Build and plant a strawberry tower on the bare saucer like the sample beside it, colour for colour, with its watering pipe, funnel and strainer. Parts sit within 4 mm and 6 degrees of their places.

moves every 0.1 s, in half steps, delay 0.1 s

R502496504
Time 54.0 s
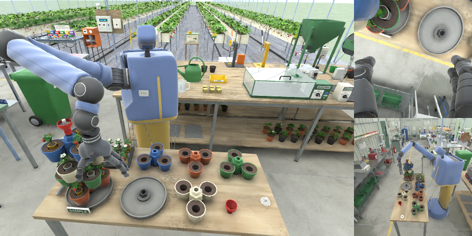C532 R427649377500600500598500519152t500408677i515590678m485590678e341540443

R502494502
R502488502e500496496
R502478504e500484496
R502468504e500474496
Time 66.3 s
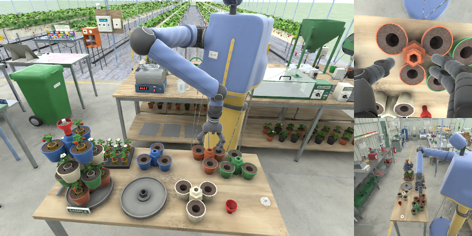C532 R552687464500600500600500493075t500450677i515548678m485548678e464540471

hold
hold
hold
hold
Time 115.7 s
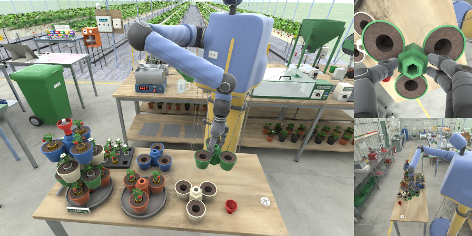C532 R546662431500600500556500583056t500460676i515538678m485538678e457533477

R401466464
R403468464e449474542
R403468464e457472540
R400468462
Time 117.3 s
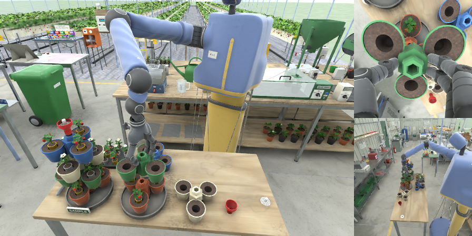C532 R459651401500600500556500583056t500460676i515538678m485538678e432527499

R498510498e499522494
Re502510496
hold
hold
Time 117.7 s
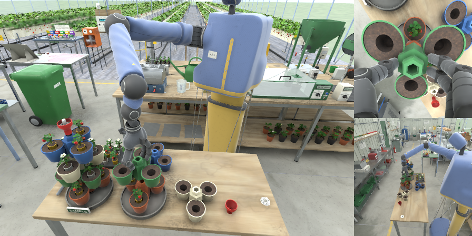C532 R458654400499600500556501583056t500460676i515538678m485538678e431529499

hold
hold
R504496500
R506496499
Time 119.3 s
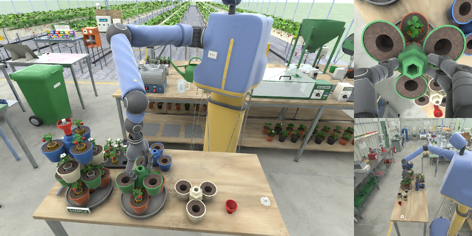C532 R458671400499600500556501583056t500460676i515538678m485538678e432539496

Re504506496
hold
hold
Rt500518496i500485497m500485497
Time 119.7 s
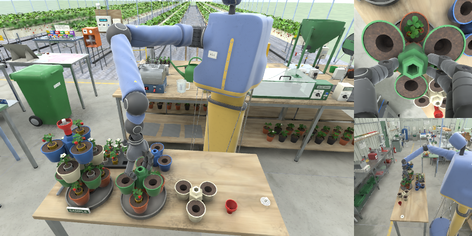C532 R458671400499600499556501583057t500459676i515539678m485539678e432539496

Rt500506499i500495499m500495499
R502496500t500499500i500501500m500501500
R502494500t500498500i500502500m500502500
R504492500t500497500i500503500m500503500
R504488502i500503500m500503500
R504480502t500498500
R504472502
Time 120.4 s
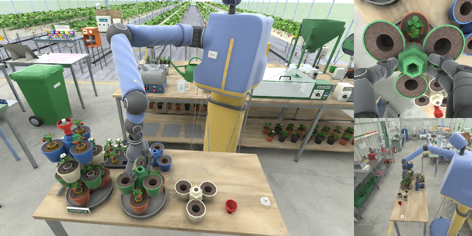C532 R458670400499600500556501583063t500456676i515542678m485542678e432537497

R502458500
R500448504
R495452516
R487468531500498500500
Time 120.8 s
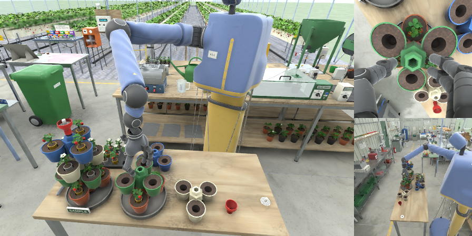C532 R458662400499600499556501583065t500456676i515543678m485543678e431533498

R474488554500494500500
R462502573500492500500
R457514586502490498500e449496567
R453520590502488498500
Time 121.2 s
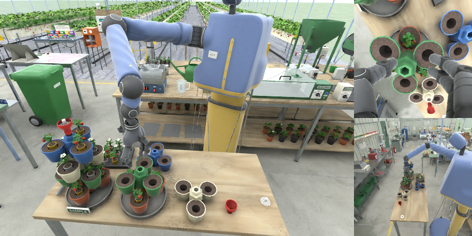C532 R451659413499600499553501585065t500455676i515543678m485543678e420530512

R454524592502486500500
R455526590500486500500
R455528590500486500500
R455528590502486500500
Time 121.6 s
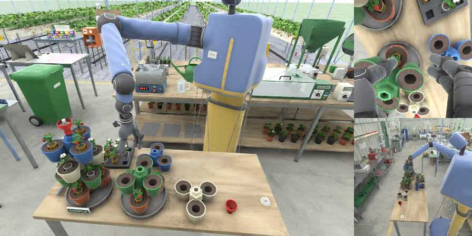C532 R442665430499600499545501589065t500455676i515543678m485543678e412530524

R455532590502488500500e466510567
R455534588502488500500
R457534586500486500500
R457536586500488500500e463548583
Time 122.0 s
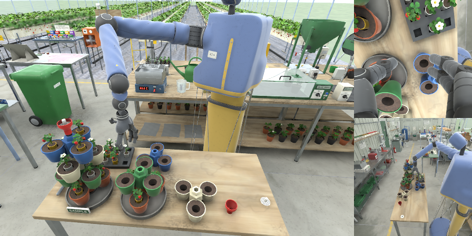C532 R431672450500600500536500593065t500455676i515543678m485543678e404532540

R459540582500490500500e465556583
R464542575502492500500e476538566
R474536552500494500500e486526543
R488532529500496502500e490536527
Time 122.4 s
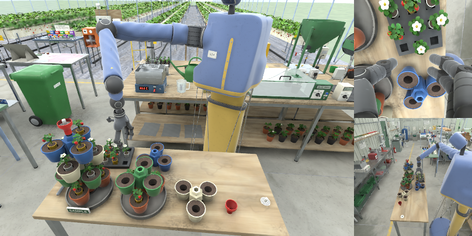C532 R421682469500600500527500596065t500455676i515543678m485543678e396541560

R497516512e493532515
Re498516502
R500496500500500500500
R502498502
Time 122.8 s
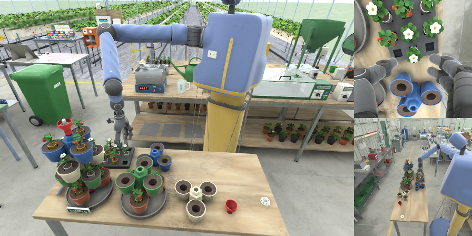C532 R420686471499600500526500596065t500455676i515543678m485543678e396544561

hold
hold
hold
R504522498t500505500i500495500m500495500
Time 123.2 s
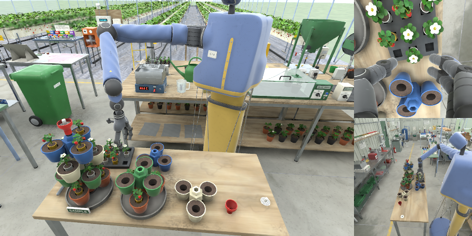C532 R420686471500600500526500596065t500455676i515543678m485543678e396544562

R504548498
R502568500t500505500i500495500m500495500e499564492
R502572500t500502500i500498500m500498500
R504564504t500509499i500493499m500493499e502558496
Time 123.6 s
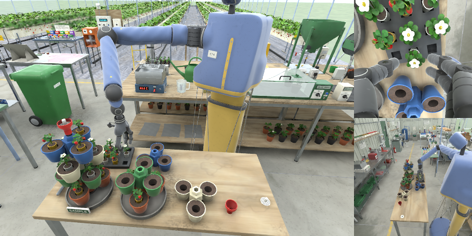C532 R419695471500600500526500597056t500460676i515539678m485539678e396551560

R504548502498498502500t500503500i500498500m500498500
R504532502t500508499i500493499m500493499
R504522500t500497500i500502500m500502500
R502512500
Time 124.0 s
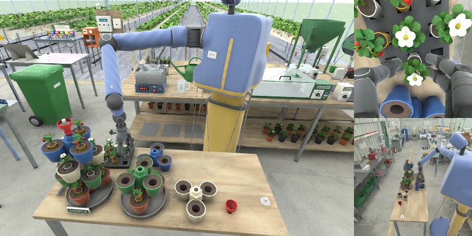C532 R419707471499600500525500597047t500465676i515535678m485535678e396560558

Rt500495501
hold
hold
hold
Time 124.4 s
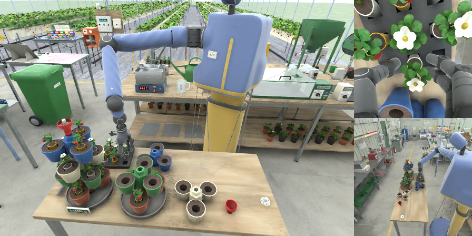C532 R419709471499600500525501597052t500462677i515537678m485537678e397561558

hold
hold
R504494502
hold
R502496500
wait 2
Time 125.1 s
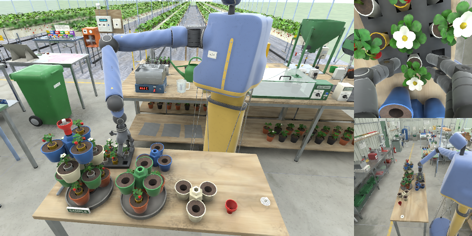C532 R419708471499600500525501597052t500462677i515537678m485537678e396561558

Rt500505500i500496501m500496501
hold
Rt500505500i500495500m500495500
Rt500505500i500494500m500494500
Rt500505500i500494500m500494500
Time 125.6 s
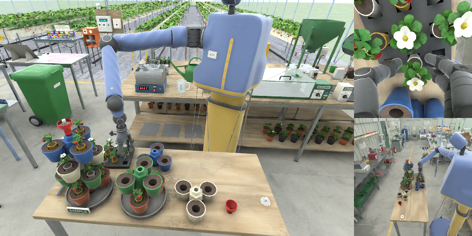C532 R419708471499600500525501597043t500467677i515532678m485532678e396561558

Rt500505500i500495500m500495500
Rt500505500i500495500m500495500
Rt500505500i500495500m500495500
Rt500505500i500495500m500495500
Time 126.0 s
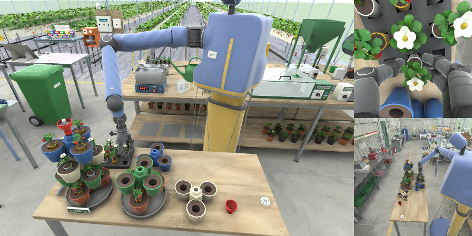C532 R419708471499600500525501597031t500473677i515526678m485526678e396561558

Rt500505500i500495500m500495500
Rt500501500i500494500m500498500
Rt500503499i500498499m500498499
Rt500506498i500496498m500496498
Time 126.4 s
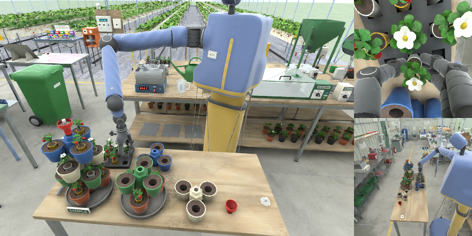C532 R419708471499600500525501597025t500476677i515523679m485523679e396561558

Ri500497498
R504484502
R504462502
R502432500i500496499
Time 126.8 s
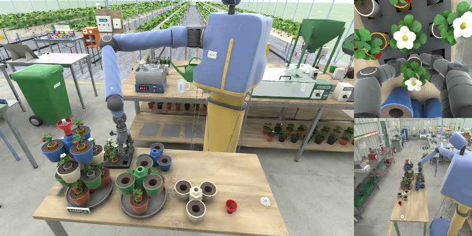C532 R420707471499600500525501597024t500476677i515523678m485523678e396559559

R502406500e494450519
R504396500m500496499e496444518
R504400500t500506498i500495499e497448516
R518414496502502500500t500507498m500495499
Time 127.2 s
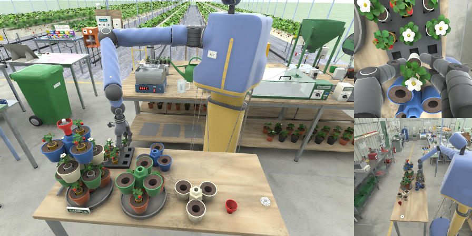C532 R419690471499600499525501597024t500476677i515523678m485523678e395551563

R539430487502504500500
R564440473502506500500
R581444461502508500500
R590446450502508500500e519478436
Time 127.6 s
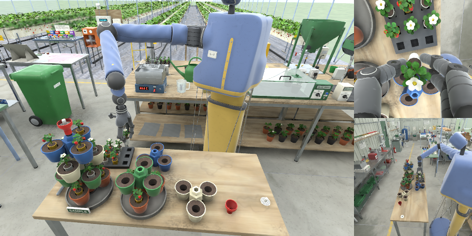C532 R429673467499600499529501596023t500477677i515523678m485523678e397542558

R590450444502510500500e522478430
R587454438500510500500e528482423
R583460433500510500500e533486417
R578464425500512498500e537490415
